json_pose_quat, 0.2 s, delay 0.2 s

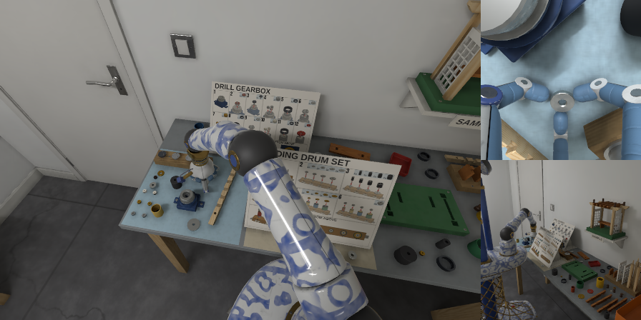R 484 408 -1, 0 0 -100, 91 41 1, 31, tips 0 -23 132, 21 12 132, -21 12 132. Base. Camera 14 166 781, 61 13 -78, 20 -98 0
{"arm": {"position": [0.484, 0.408, -0.001], "rotation": [0.001, 0.543, 0.839, 0.002], "gripper": 0.031, "thumb": [0.000, -0.023, 0.132], "index": [0.021, 0.012, 0.132], "middle": [-0.021, 0.012, 0.132]}, "base": [0.000, 0.000, 0.000]}

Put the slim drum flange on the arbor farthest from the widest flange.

{"arm": {"position": [0.484, 0.408, -0.004], "gripper": 0.022, "thumb": [0.000, -0.020, 0.132], "index": [0.015, 0.009, 0.132], "middle": [-0.017, 0.010, 0.133]}}
